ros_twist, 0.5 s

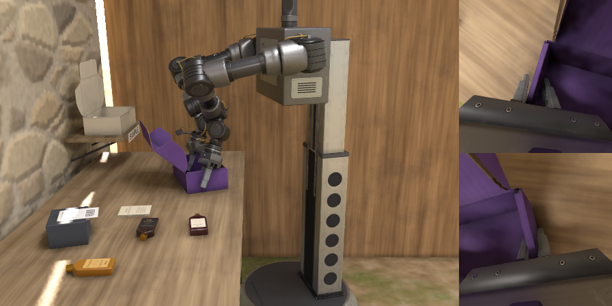R 446 -134 25, 38 3 -93, 9 -100 0, 10. L 423 106 34, 39 24 -89, 20 -97 -17, 26. Base. Camera 654 1681 617, -20 -94 -28, -98 22 -2

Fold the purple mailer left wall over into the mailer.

right_twist: {linear: {x: 0.000, y: 0.000, z: 0.000}, angular: {x: 0.00, y: 0.00, z: 0.00}}
right_gripper: {position: 0.009}
left_twist: {linear: {x: -0.001, y: 0.000, z: 0.001}, angular: {x: -0.03, y: -0.01, z: -0.01}}
left_gripper: {position: 0.011}
cmd_vel: {linear: {x: 0.000, y: 0.000}, angular: {z: 0.000}}
